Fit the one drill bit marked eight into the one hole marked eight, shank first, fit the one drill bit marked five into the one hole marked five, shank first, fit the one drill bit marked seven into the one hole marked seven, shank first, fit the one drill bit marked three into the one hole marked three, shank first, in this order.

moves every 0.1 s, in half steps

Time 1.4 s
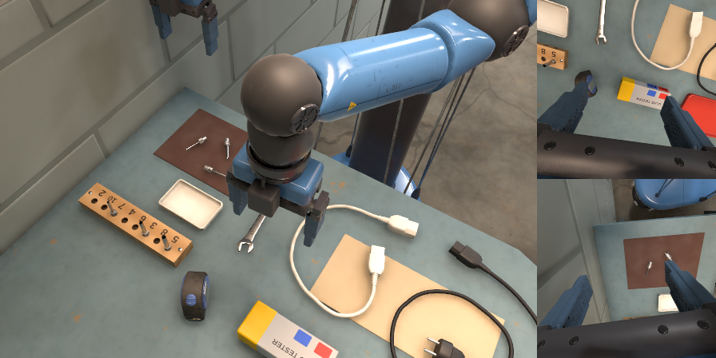C554 R461640428500600500589500455094e531605459 L503633326500600500589500455094e567586371

hold
B501503506
B504510520
B507519537
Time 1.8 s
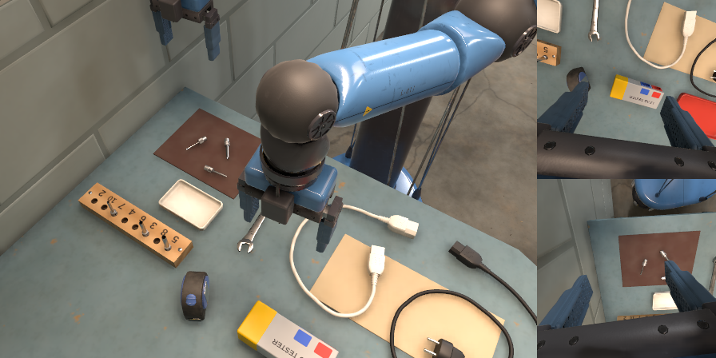C554 R463640422501600499591499459094e532605456 L509633322501600500591499459094e570586370

B508527551
B509530557
B509530556
B508524547
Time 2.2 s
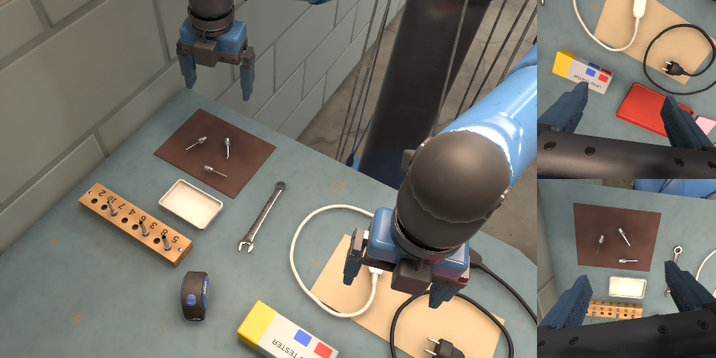C554 R480640393500600500597500475094e540605440 L543634302500600501597500475094e593586361

B505516531
hold
hold
hold
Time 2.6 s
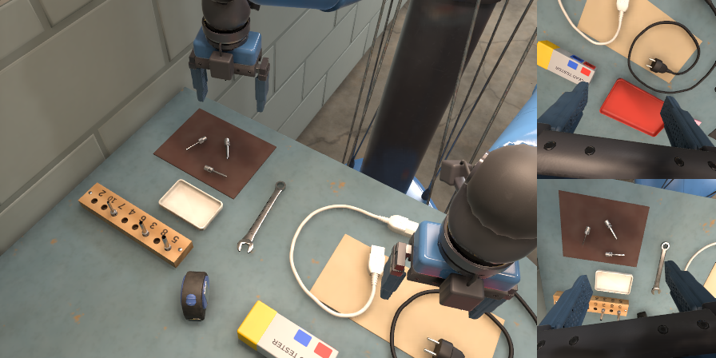C554 R483640390500600500598500478094e544605435 L549633300500600500598500478094e600586360

hold
hold
hold
hold
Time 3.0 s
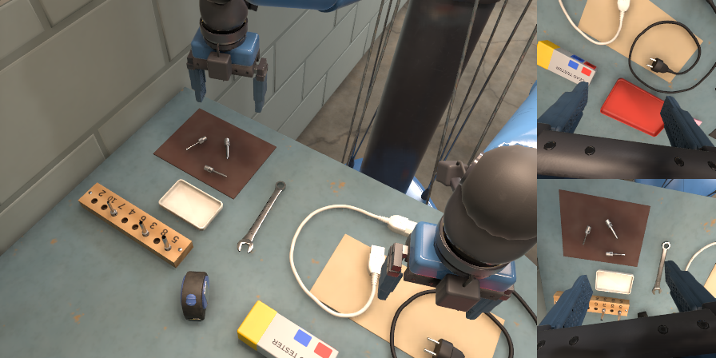C554 R484640389500600500598500478094e544605436 L549633299500600501598500478094e600586360

hold
L495498504
hold
R498500499500502500460
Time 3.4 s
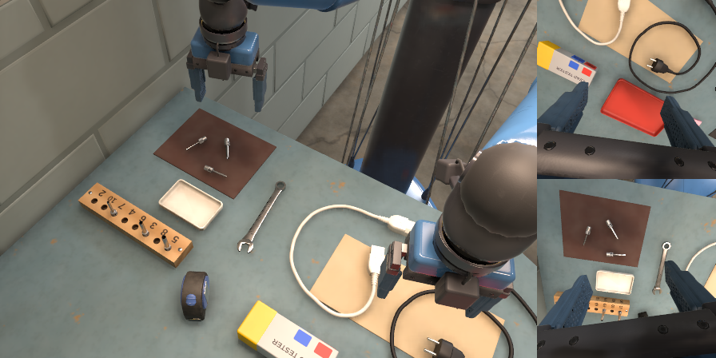C554 R483640389500600500598500478094e544605435 L548633300500600500598500478094e600586360

R498500492500508500460
R495502485500514500460
R494504483500518500500
R489506482500520500460
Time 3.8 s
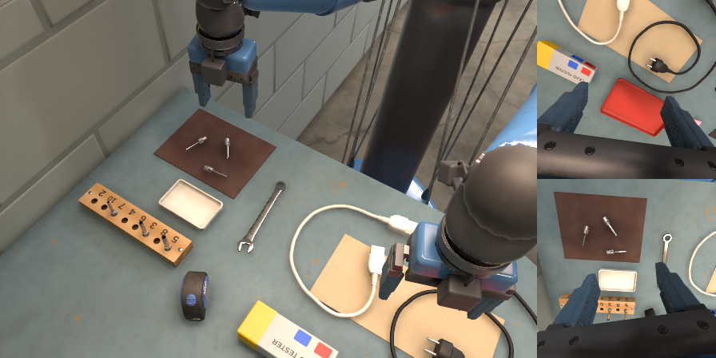C554 R482641386500600500595500467065e542606434 L549633300500600501598500478094e600586360

R484508479500524500460
R483510474500530500462
R483510469500534500500
R481510468500536500500
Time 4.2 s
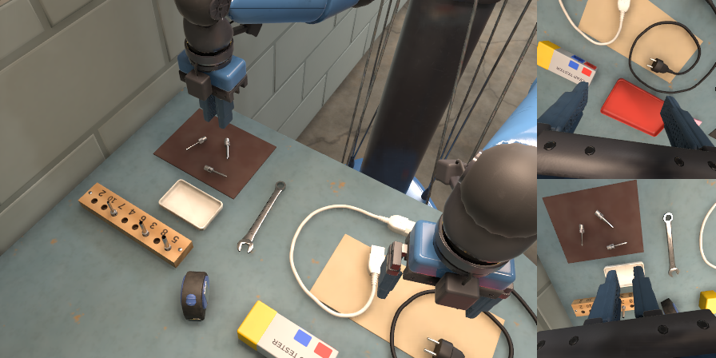C554 R478643381500600500586500449020e537606431 L549633300500600500598500478094e600586360

R481510468499536502500
R482510467499536502500
R481510468500536500500
R481512468498536499500
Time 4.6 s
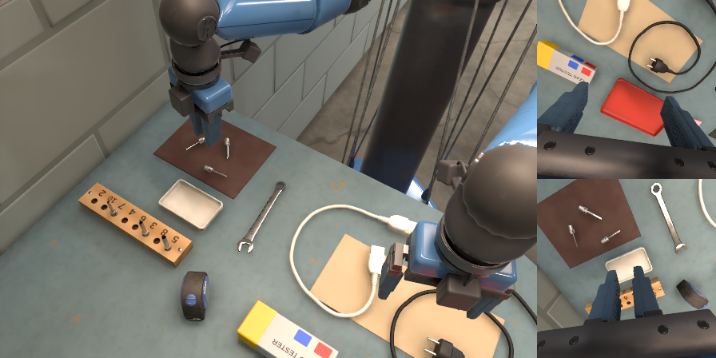C554 R474646373500600500566500425020e531606426 L549633300500600500598500478094e600586360

R481514468498536499500
R481512468500536500500
R481512468500534500500
R481514468500534500500
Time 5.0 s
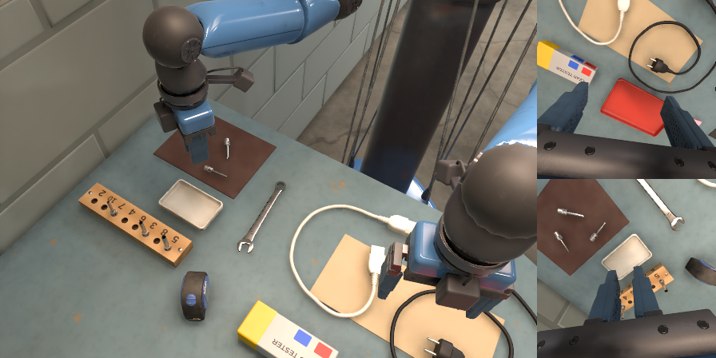C554 R469649366501600500543500410020e526606421 L549633300500600500598500478094e600586360

R482516467499536502500
R481516468499536502500
R481516468500536500500
R481518468500536500500
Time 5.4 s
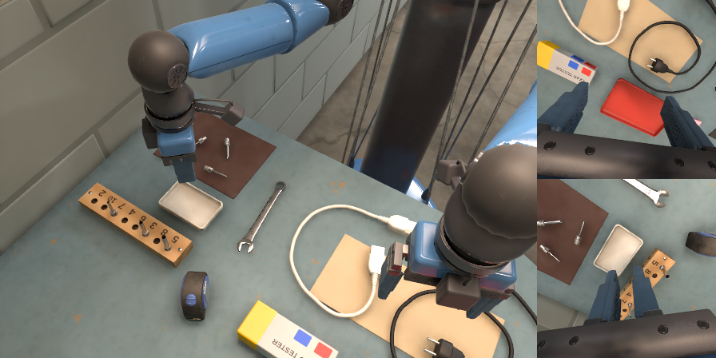C554 R465653359500600501517501401020e521605416 L549633300500600500598500478094e600586360

R481518468498536499500
R480518467497536501500
R481518468499536502500
R483520469500536500500
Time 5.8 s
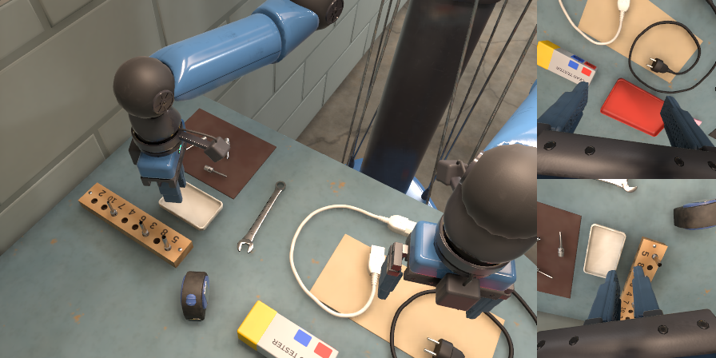C554 R462657353500600500492500400020e517603410 L549633300500600500598500478094e600586360

R482520467500536500500
R481520468500534500500
R483518469500534500500
R484516472499532502500
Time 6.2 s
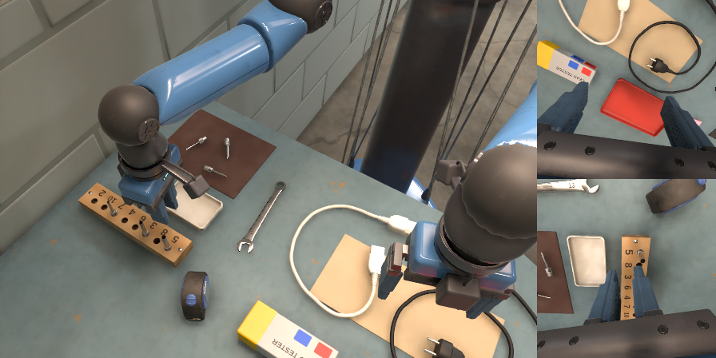C554 R458661345501600501466501406020e511601404 L549633300500600500598500478094e600586360

R485514478499524502500
R489512482498520499500
R491508483498518499500
R494508487500516500500
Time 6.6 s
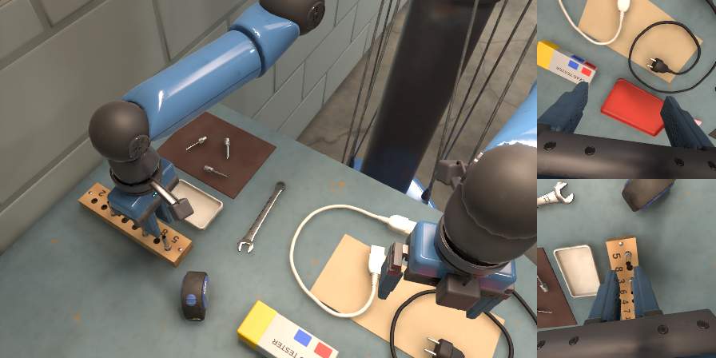C554 R455664341501600500449500414020e508599400 L549633300500600500598500478094e600586360

R495504493
hold
hold
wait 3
R503500499
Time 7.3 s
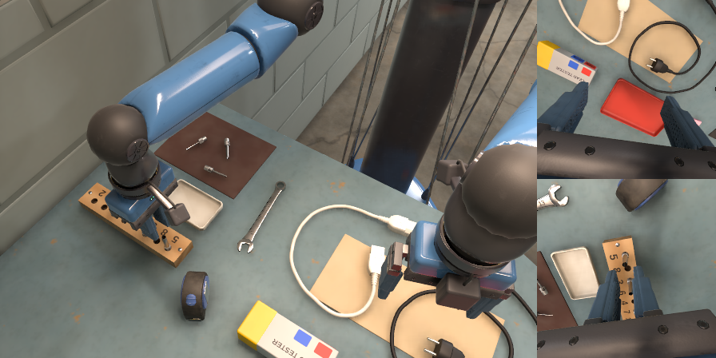C554 R454665340501600500447500415020e507598399 L549633300500600500598500478094e600586360

hold
hold
R500500500
R502508501500502500500
